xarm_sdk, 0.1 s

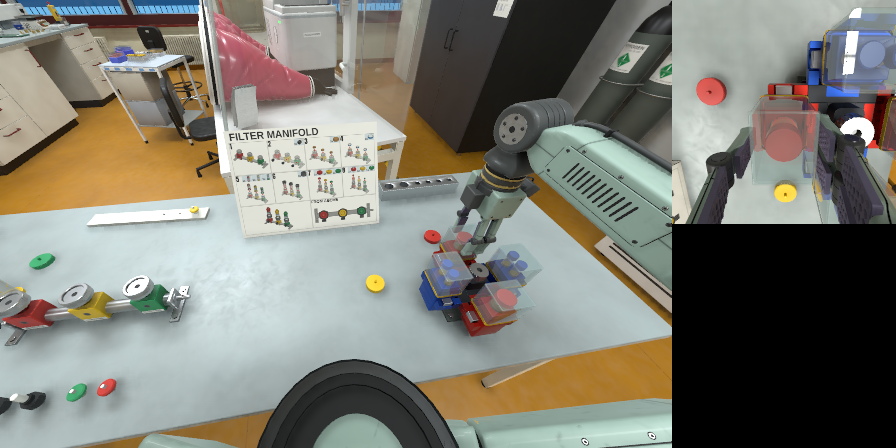R 630 -195 153, 0 -1 -100, -94 -34 0, 52. Base. Head 11 46. Camera 235 16 549, 68 14 -72, 20 -98 0
arm.set_servo_cartesian([630.2, -195.3, 153.0, -179.9, -0.4, -70.1])
arm.set_gripper_position(369)
base.move(0.0, 0.0, 0.0)
head.move(11.5, 45.9)

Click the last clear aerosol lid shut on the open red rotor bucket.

arm.set_servo_cartesian([630.2, -195.3, 145.0, -179.9, -0.4, -70.1])
arm.set_gripper_position(304)
base.move(0.1, -0.1, 0.0)
